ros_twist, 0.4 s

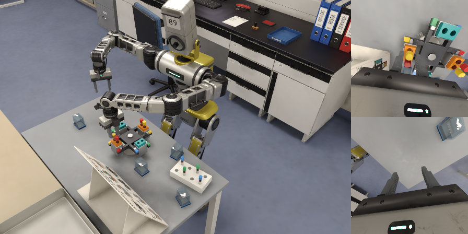R 300 -370 173, 0 0 -100, 85 -53 0, 62. L 486 -71 142, 0 0 -100, -99 11 0, 30. Base. Camera 1168 877 1202, -59 -49 -64, -65 76 2

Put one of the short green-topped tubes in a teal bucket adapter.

right_twist: {linear: {x: 0.000, y: 0.000, z: 0.000}, angular: {x: 0.00, y: 0.00, z: 0.00}}
right_gripper: {position: 0.062}
left_twist: {linear: {x: -0.029, y: 0.113, z: 0.080}, angular: {x: 0.00, y: -0.01, z: 0.48}}
left_gripper: {position: 0.030}
cmd_vel: {linear: {x: 0.000, y: 0.000}, angular: {z: 0.000}}
